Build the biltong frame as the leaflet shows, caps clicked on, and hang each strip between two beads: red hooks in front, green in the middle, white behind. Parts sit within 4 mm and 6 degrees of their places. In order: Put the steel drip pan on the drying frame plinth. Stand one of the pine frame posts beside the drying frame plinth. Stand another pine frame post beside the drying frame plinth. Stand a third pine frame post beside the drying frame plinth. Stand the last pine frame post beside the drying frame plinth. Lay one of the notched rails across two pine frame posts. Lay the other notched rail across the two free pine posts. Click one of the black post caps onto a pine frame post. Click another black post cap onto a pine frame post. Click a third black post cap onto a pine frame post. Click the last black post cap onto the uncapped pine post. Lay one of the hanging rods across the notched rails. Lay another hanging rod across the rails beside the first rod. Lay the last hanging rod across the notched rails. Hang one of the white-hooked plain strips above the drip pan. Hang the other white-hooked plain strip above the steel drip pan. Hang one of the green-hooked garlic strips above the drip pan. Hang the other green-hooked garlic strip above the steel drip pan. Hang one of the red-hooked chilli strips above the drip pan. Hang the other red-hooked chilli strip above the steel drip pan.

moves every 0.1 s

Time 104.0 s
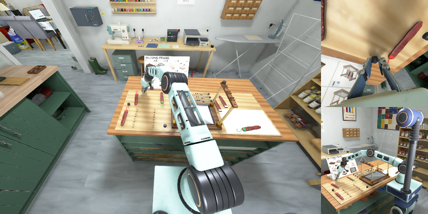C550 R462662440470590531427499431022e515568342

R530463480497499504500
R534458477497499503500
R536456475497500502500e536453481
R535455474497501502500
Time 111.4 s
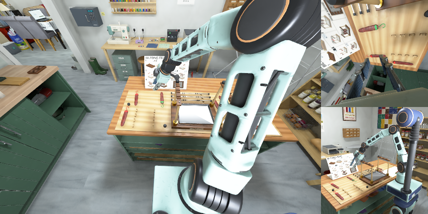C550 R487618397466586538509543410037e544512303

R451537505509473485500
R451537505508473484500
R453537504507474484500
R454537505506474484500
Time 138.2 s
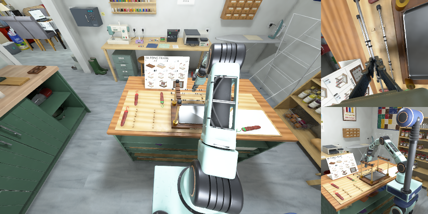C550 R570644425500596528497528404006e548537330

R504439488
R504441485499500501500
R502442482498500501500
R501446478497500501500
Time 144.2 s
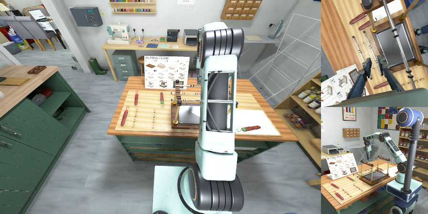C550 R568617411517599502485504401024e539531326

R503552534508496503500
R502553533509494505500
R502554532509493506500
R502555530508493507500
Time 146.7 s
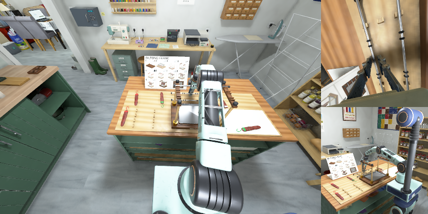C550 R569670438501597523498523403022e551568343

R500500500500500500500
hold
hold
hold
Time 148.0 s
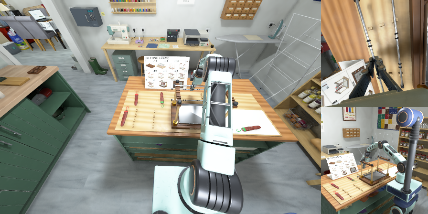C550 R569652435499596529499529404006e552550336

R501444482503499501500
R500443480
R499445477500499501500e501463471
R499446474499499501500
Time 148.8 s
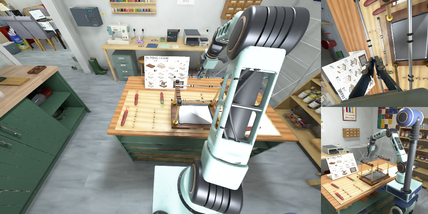C550 R568606411497596529500529404006e549516309

R496474453490501500500
R496486449488501499500
R496495446487501499500
R496501450487502500500
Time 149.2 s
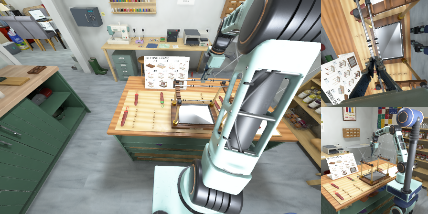C550 R566599389499599515499515401006e545509297

R498504458488502500500
R499506472490501499500
R499505483493501499500
R499503492
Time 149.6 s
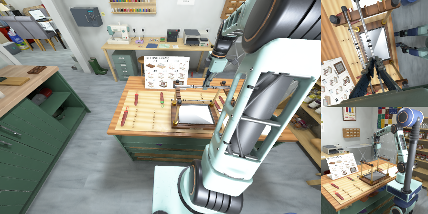C550 R566601376500600501497501400006e543507293

hold
hold
hold
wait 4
R501502500
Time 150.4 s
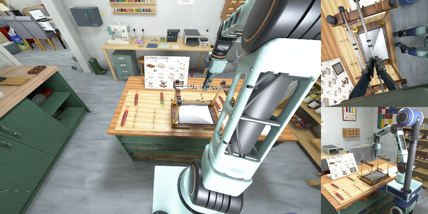C550 R566601375500600500497500400006e543507294

R501504500
R501505500500500501500
R501505501
R500505501
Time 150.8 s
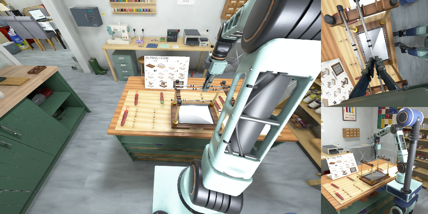C550 R566603375499600500497500400006e544507294

R500505500
R500505500
R500506500
R500506500
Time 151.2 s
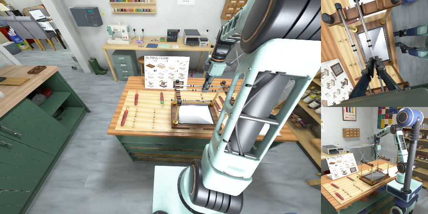C550 R566606375499600501497500400006e544508295

R500506500
R500505500
R500505500
R499504500500500501500
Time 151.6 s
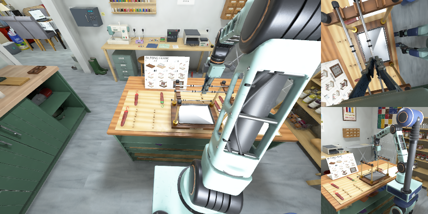C550 R566608376500600501497501400006e544508296

R500500500500500500500
R500500500500500501500
hold
hold
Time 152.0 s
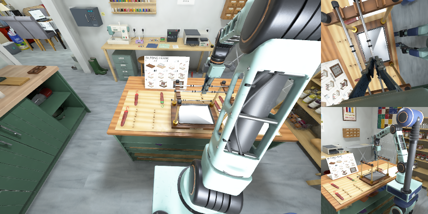C550 R566608375499600501497501400006e544508296

R500500500
hold
R500500500500500500515
R500500500500500501500
hold
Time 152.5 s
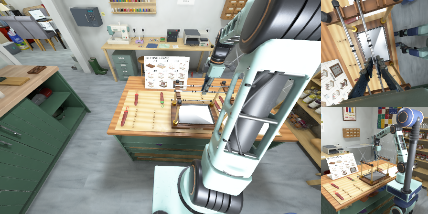C550 R566608375499600501497501400020e544508296

hold
hold
R500498500
R500494500
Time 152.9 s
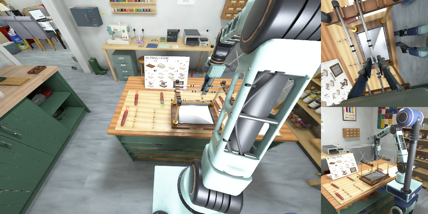C550 R566607375498600501497501400021e544508296

R501489504498501499500
R501485511496501498500
R502486522494501497500
R503489533493502496503
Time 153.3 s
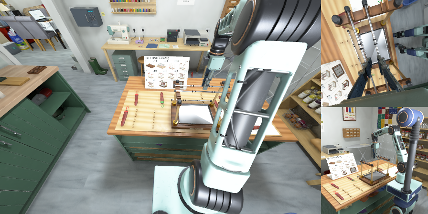C550 R567601382502600494495494400021e544511301

R503498541493502496500
R502508545494502497500
R501520543496501498500
R500531539
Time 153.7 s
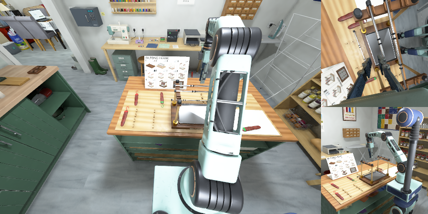C550 R567606401505599486493486401024e546528323

R499542533
R499550527502500500500
R500556521504499500500
R501558517505499501500
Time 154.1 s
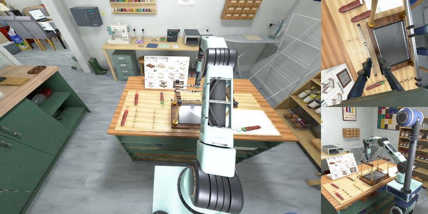C550 R567628411505599488493488401024e547544334

R502560513506498502500
R503561510506498503500
R503556507506498503500
R502549505506498502500
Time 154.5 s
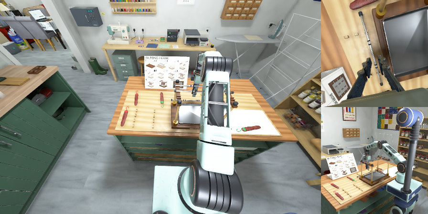C550 R568653416502600495496495400024e549552338

R501536503505499502500
R501523501504500501500
R501512500
R500504500
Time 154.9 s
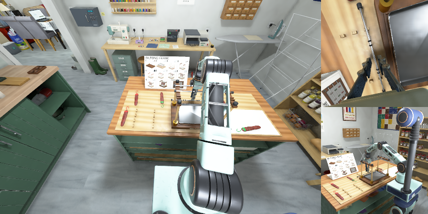C550 R569662416500600500497500400024e551555339

hold
hold
hold
R500503500500499501500
R499506500
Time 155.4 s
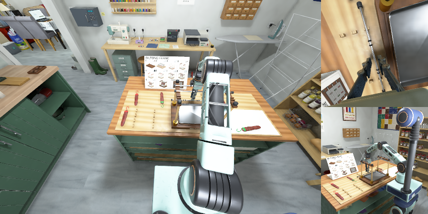C550 R569663416500600500497500400024e551555339

R499510500
R499513501
R500514500
R500512500
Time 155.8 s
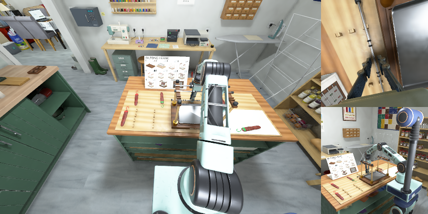C550 R568668416499600499497499400024e551558340

R500508500
R500504500
R500502500
hold
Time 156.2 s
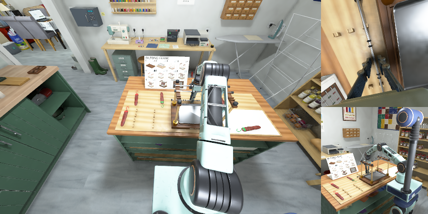C550 R568670416499600500497500400024e552560341

R500500500500500500476
hold
hold
hold
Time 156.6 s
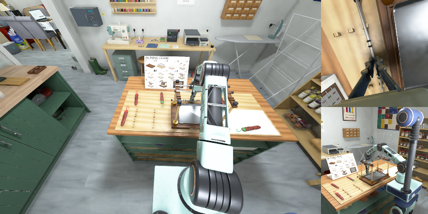C550 R568670416500600500497500400007e552560341

hold
hold
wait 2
R500498500
R500493500
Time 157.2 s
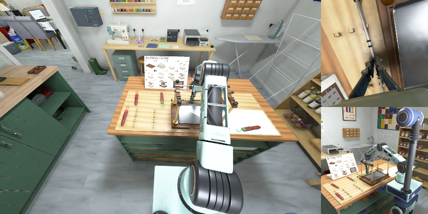C550 R568669416500600500497500400006e551559340

R500483500501500500500
R499472501
R497460502500501499500
R496452503500501499500e497478490
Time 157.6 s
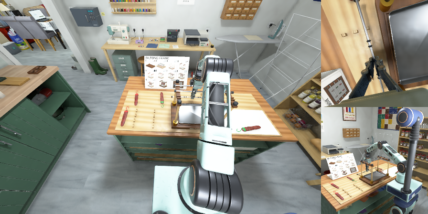C550 R568658417500600501497501400006e550552338

R495445504500501499500
R496442503500501499500
R496442502
R497442499500501500500
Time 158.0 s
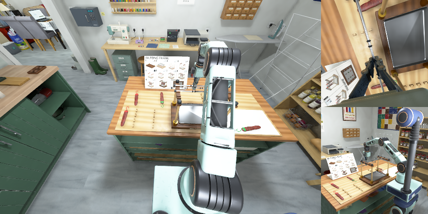C550 R566633418502600501496502400006e548542333

R499443493
R500447487
R503453480
R505458473
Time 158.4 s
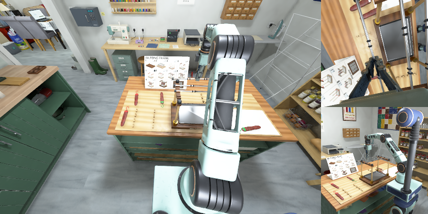C550 R566609412502600502495502400006e547531325

R505466464
R505473456
R504482449499499501500
R502490445498499501500
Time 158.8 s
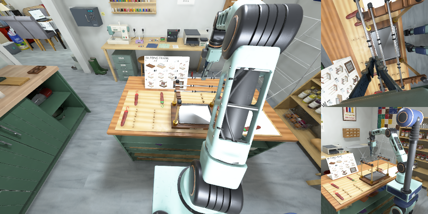C550 R568597394501600502496503400006e546515308

R499499444498499501500
R496505444
R495507451
R495508460498499501500
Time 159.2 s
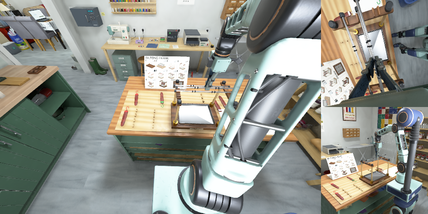C550 R567598370500600502497502400006e542504288

R496508472
R497505484
R498502492
hold
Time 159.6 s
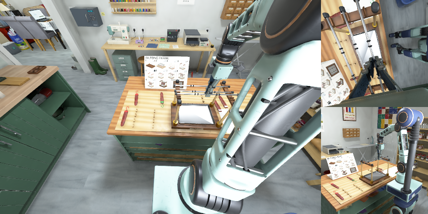C550 R566601361500600500497500400006e541502282

hold
hold
hold
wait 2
R500501500
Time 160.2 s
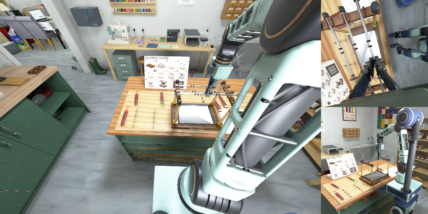C550 R566601361500600500497500400006e541502282

R500502500
R500503501
R500505501
R500506500
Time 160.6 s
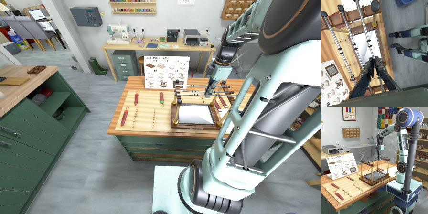C550 R566603362500600500497500400006e541503283

R500505500500501501500
R500505500
R500505500
R500505500
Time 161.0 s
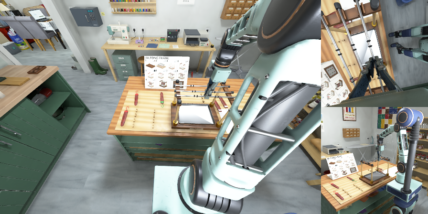C550 R566605362499600500497500400006e542503284

R500505500
R500505500
R500505500
R500505500
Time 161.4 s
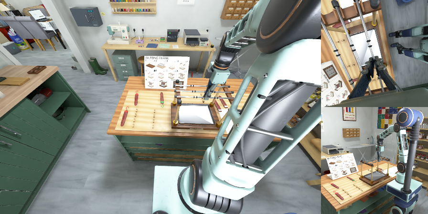C550 R566607362499600500497500400006e542503285

R500504500
R500503500
hold
hold
R500500500500500500500
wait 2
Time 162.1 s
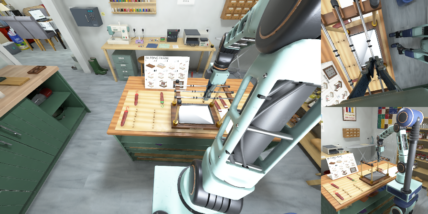C550 R566608362499600500497500400006e542503285

hold
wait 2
R500500500500500500515
hold
hold
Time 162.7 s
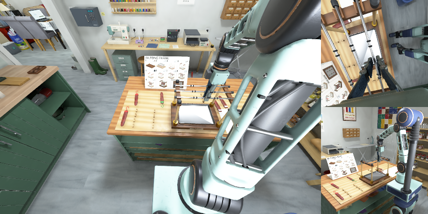C550 R566608362499600500497500400020e542503285

hold
R500498500
R500495500
R500488500
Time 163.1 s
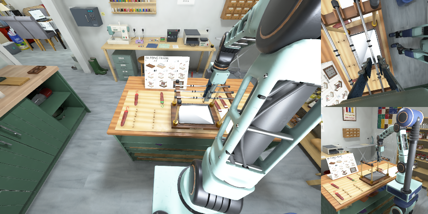C550 R566607362499600500497500400021e542503284

R500480500
R500475500
R500473500
R500477500
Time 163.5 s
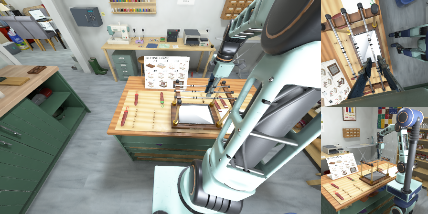C550 R566597362499600500497500400021e541502281

R500483500
R501490500
hold
R500500500
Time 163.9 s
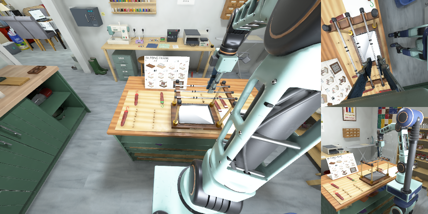C550 R566592362499600500497500400021e541502280

hold
hold
B500499500
B499496500
B497491500
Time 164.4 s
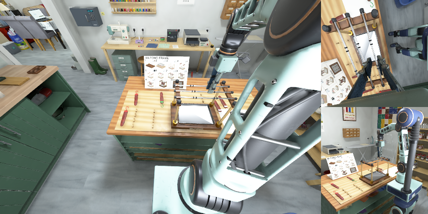C550 R566592361499600500497500400021e541502280

B496485500
B495481500
B494477500
B494474500
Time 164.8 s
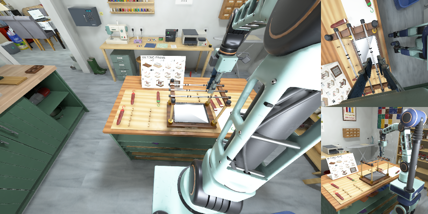C550 R566592362499600500497500400021e539502280

B493470500
B492467500
R501500500 B491466500
B491465501
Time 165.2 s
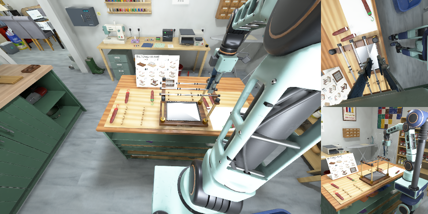C550 R566592362499600500497500400021e539502281

B491464501
B491463500
B490464500
B491465500
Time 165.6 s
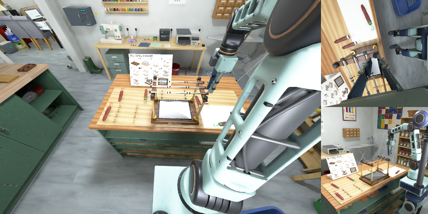C550 R566592362499600500497500400021e539502281

B492467500
B492470500
B493473500
B494476500
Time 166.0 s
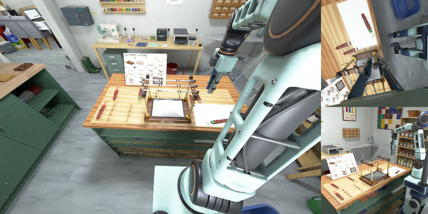C550 R566592362499600500497500400021e539502281

B495480500
B496484500
B497489500
B498494500
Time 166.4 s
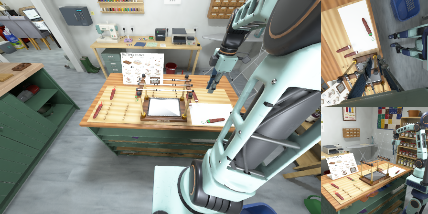C550 R566592362499600500497500400021e540502280

hold
hold
hold
hold
